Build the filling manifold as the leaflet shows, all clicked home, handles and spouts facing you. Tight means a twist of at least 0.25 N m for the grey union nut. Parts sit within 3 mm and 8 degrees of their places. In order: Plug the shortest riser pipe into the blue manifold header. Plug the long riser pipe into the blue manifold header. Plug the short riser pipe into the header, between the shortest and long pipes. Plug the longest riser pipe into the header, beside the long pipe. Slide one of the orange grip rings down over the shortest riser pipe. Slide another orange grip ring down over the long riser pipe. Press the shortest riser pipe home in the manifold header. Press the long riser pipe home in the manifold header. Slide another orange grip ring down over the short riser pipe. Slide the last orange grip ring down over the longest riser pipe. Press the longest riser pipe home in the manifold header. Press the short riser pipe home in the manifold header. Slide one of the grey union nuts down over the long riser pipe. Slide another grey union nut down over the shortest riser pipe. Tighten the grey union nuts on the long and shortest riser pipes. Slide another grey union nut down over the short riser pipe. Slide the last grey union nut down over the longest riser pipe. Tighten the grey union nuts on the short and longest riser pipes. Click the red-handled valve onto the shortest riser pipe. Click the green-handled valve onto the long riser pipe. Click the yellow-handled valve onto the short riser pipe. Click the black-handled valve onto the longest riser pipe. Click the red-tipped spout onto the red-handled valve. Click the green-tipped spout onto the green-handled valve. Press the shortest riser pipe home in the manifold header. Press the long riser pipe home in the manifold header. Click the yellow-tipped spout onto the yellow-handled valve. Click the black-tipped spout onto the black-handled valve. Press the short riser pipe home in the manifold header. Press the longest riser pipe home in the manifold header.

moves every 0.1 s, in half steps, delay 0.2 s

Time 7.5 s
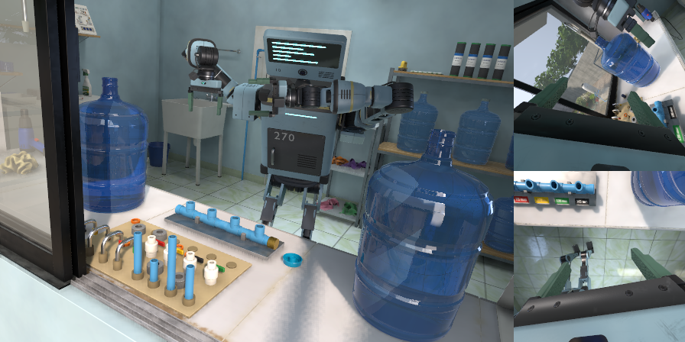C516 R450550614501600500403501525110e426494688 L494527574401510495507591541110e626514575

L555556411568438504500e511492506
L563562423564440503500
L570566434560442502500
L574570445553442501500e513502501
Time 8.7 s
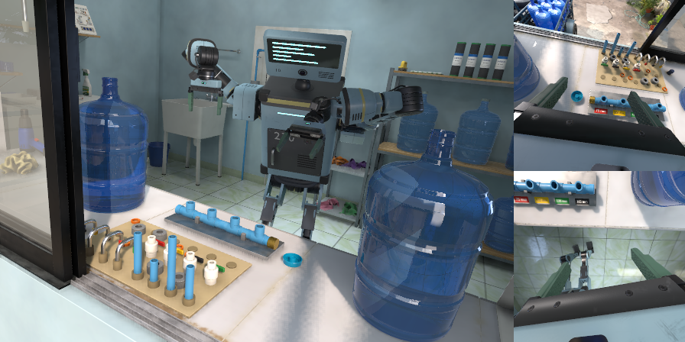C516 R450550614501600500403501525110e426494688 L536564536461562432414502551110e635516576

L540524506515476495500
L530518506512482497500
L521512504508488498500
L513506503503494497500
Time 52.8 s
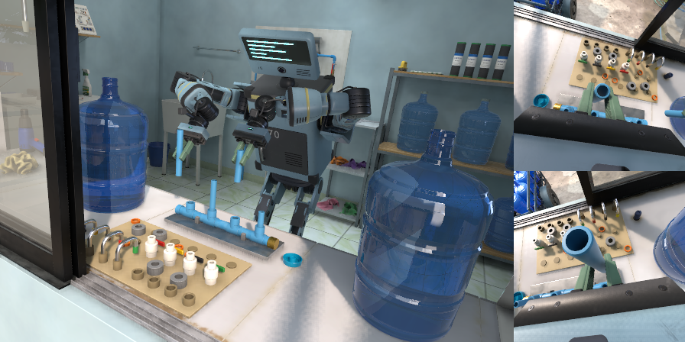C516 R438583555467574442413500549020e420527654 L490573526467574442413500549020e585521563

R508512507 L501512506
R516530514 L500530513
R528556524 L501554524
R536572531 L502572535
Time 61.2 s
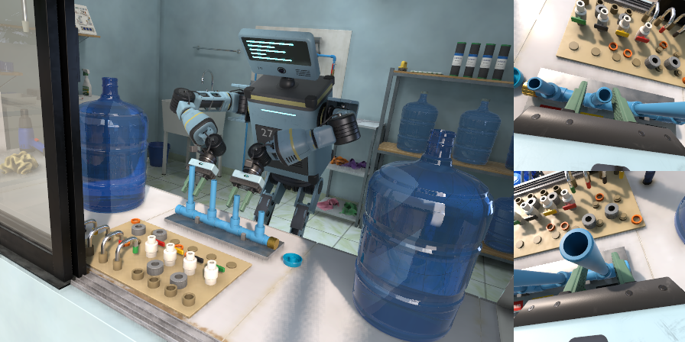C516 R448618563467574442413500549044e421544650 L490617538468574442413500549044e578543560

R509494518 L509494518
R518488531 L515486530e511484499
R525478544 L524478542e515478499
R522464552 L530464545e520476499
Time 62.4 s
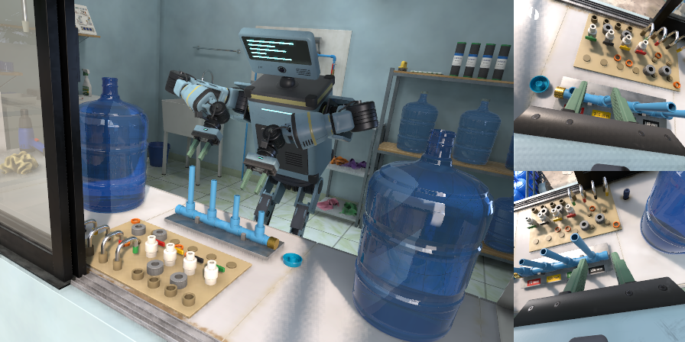C516 R446587586467574441413500549044e411527668 L501598532468575442413500549044e592531560

R465406536e490466568 L506482459
R465408536e492474567 L503494480
R465408536e496476563
R466410535e498480557
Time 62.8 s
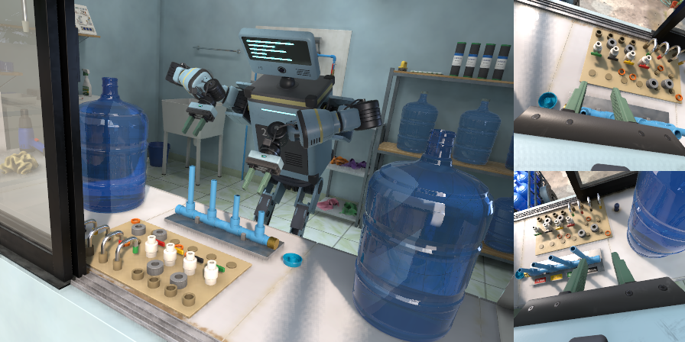C516 R439566595467574442413500549044e408518684 L503593519468574441413501549044e595529561

R470416533e497492547
R477440525e495504530
R485462514e497504515
R492482506
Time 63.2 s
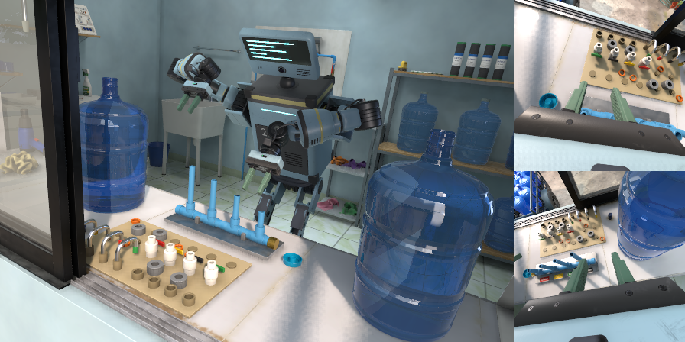C516 R432547602467574441413500549044e407515697 L503593519468574441413501549044e595530561

hold
hold
hold
hold
hold
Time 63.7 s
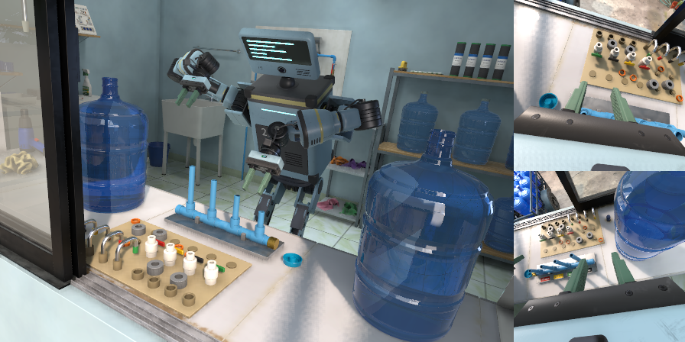C516 R430543604467574442413500550044e406515699 L503593519468574441413501549044e595530561

L499500503
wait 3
B502501497
B506504487
B512508474
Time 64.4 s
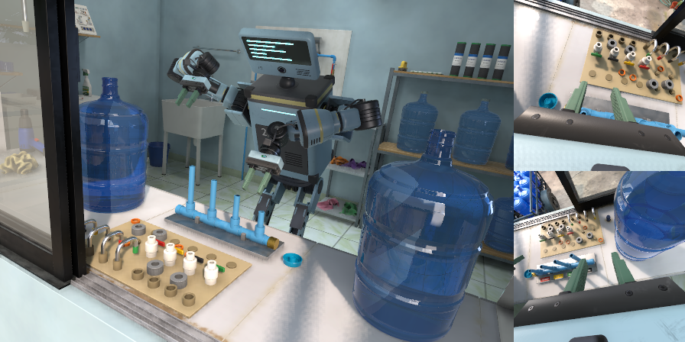C516 R430543604467574442413500550044e406515699 L503593519468574441413501549044e595529561

L501502497 B519511461
B525514450
B530516440
B533518434
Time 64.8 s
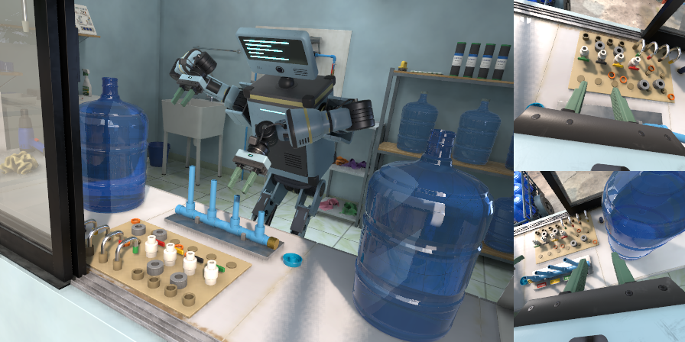C516 R423543608461574445418500557044e408515704 L488593517462574444418501557044e586529552

B535519428
B536520427
B535519429
B532518433
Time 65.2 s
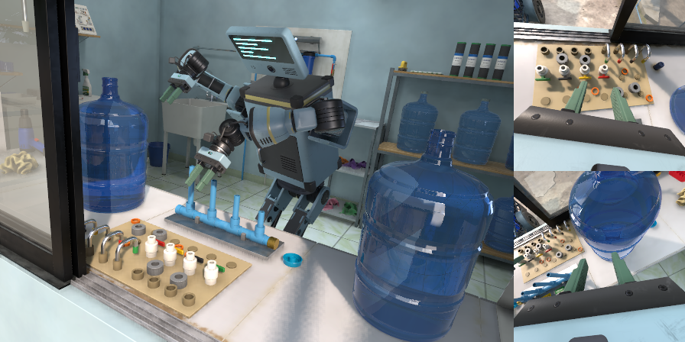C516 R408543618451574454432500573044e413515715 L453593516451574454431501573044e557529530

B529516440
B525514449
B520511459
B514508471
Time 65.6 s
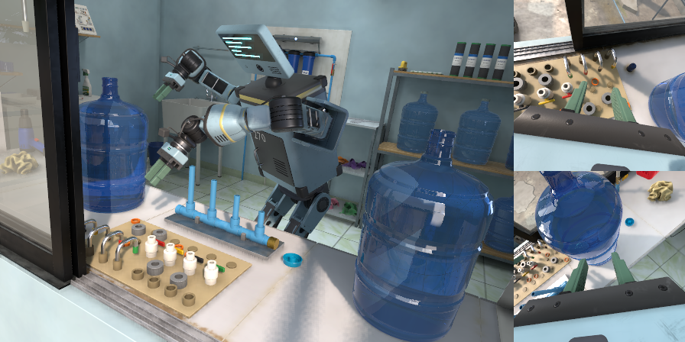C516 R397543630443574465448500585044e421515725 L420593521443574464447501585044e524529514

B507504485
hold
hold
hold
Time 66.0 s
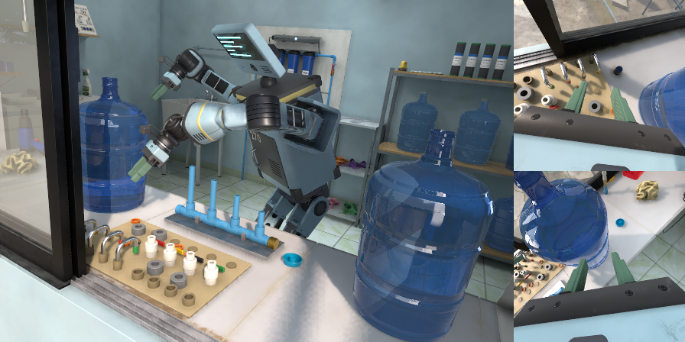C516 R392543635440574469454500589044e425515729 L407593525441574468454501589044e507529510

hold
hold
L497506505500504500497
L497514512500510500500
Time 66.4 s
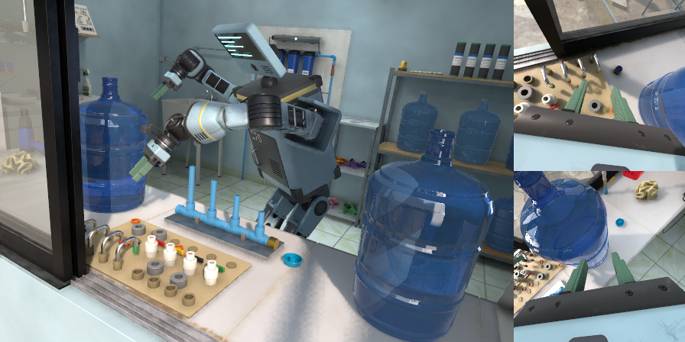C516 R393543636440574469454500589044e425515729 L408593525441574468453501588044e508529510

L494526519501518498500
L491536525501526498500
L489542531501530498500
L489544535501532498500
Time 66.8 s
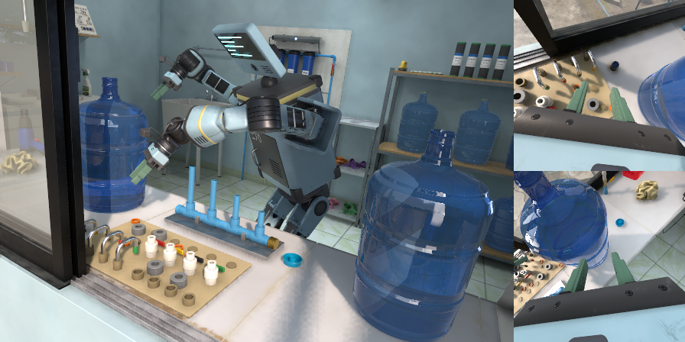C516 R393543636440574469454500589044e425515729 L407597529438575475463501593041e507531510

L488544537501532498500e491516504
L489546535500532500500e487516506
L490546533501532498500
L490546533501532498500
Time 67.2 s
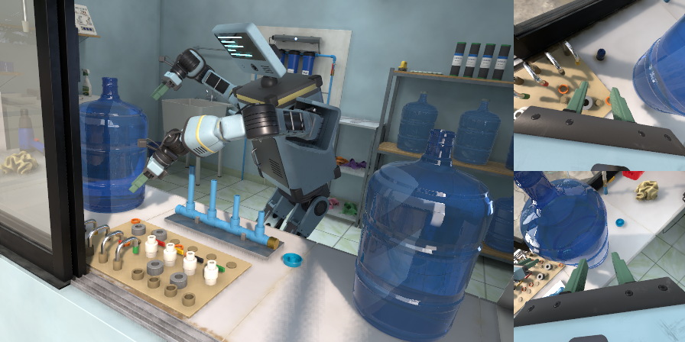C516 R393543636440574469454500589044e425515729 L404607536435576491487501599041e506536510

L489544535501534498500
L492546534501534498500
L491546532501532498500
L492548530499528497500
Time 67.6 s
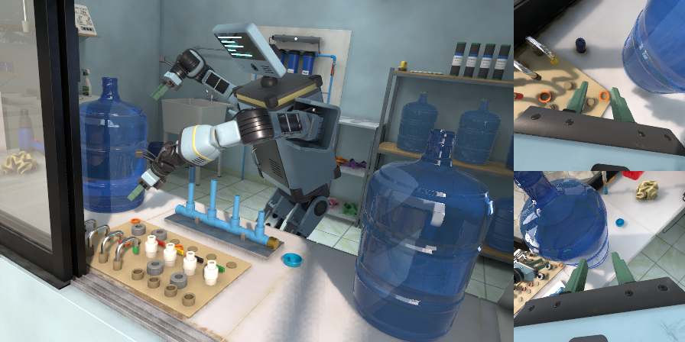C516 R393543636440574469454500589044e425515729 L402617544437577508512500599041e502540512

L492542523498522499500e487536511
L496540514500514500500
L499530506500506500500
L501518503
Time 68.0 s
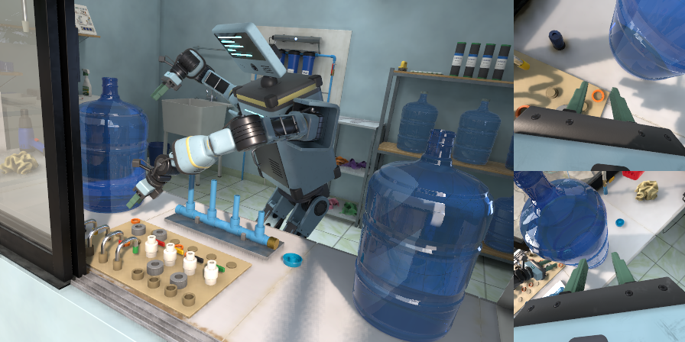C516 R393543636440574469454500589044e425515729 L401628550440578520531500595041e497546515

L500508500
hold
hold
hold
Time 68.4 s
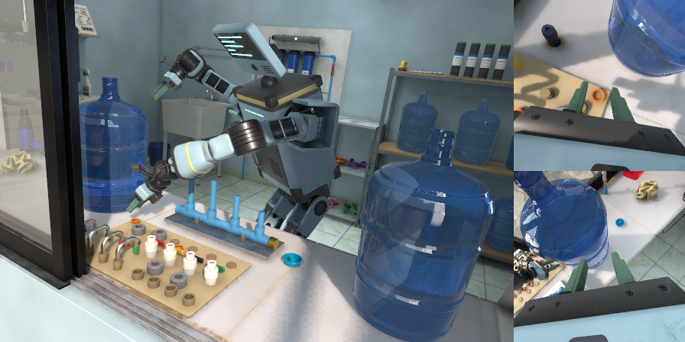C516 R393543636440574469454500589044e425515729 L401631551441578521533500595041e497550516

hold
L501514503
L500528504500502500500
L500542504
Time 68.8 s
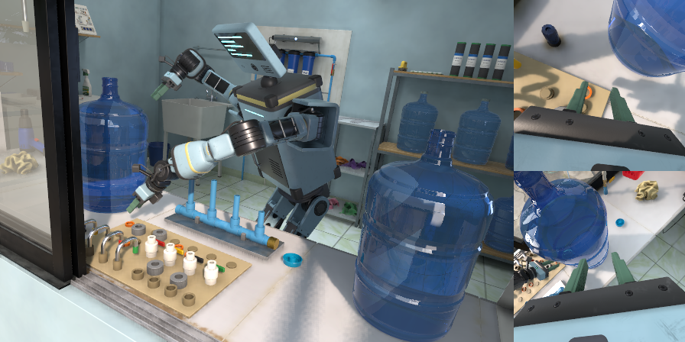C516 R393543636440574469454500589044e425515729 L400631551441578520533500595041e497550516

L497548505
L498540503
L499526502e493512508
L500510500
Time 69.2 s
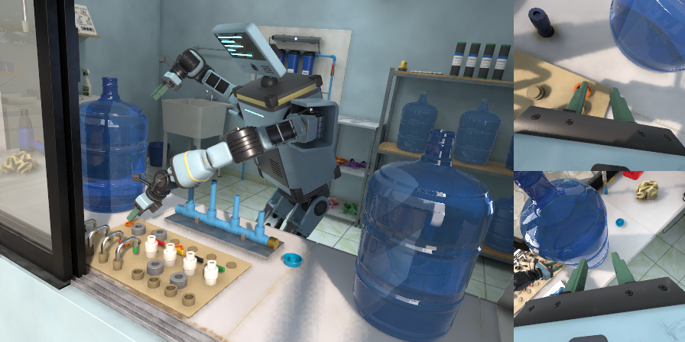C516 R393543636440574469454500589044e425515729 L400641552441578521534500594041e495556518

hold
L500502500500500500500
L500502500500500500460
hold
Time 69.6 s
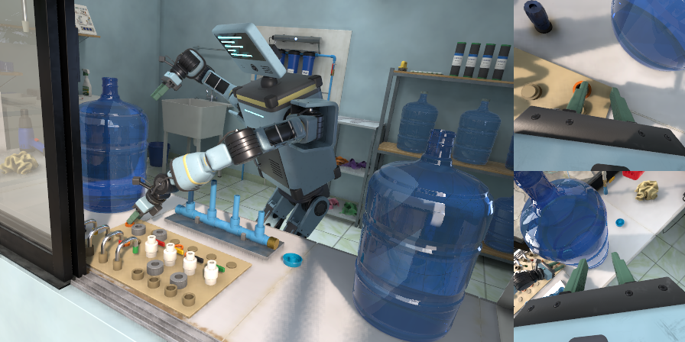C516 R393543636440574469454500589044e425515729 L400643552441578521533500594041e494557519

L501502503
L501502503
hold
hold
